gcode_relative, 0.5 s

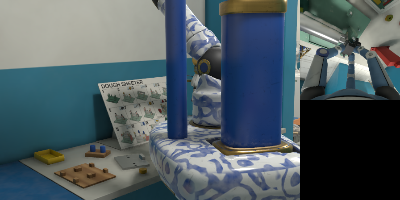R 502 -107 151, 7 -4 -100, 51 -86 8, 20, tips 0 -22 148, 11 11 150, -11 12 150. Base. Camera -886 366 407, 97 -17 -15, -18 -98 -3

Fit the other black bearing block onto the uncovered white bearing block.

G91 G1 X0.3 Y-0.2 Z-12.3 A0.0 B0.0 C0.0 S5.6
